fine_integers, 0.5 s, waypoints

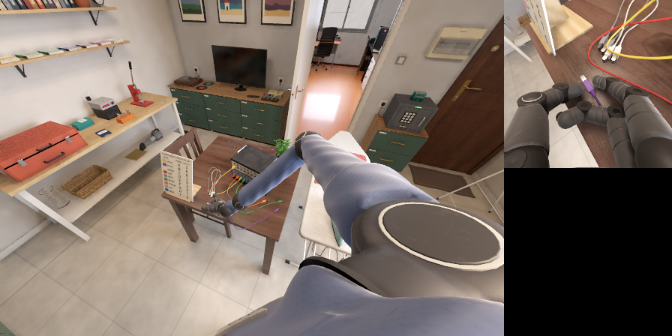R 830 -183 766, 74 13 -66, -2 -98 -22, 0, tips 0 -20 169, 15 17 178, -15 -25 119. Base. Camera 127 -52 1733, 61 -39 -69, -54 -84 0
82963,-18317,76641,-26939,1622,-11836,0,0,-2039,16888,1517,1662,17810,-1517,-2531,11891,0,0,0

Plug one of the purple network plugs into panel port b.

83191,-18112,76314,-26949,1715,-11953,0,0,-1965,16801,1517,1649,17814,-1517,-2528,11879,2,5,5
